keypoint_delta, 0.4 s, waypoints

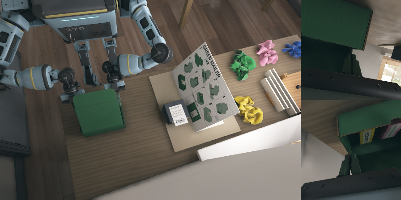R -315 977 294, 17 70 -69, 97 0 24, 6. L -111 988 353, 24 31 -92, 97 2 26, 2. Base. Camera 1095, 6 93 36, 100 -7 0

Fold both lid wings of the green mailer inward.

R493480528485494489516494497 L500501499495508501504509504 B500500500
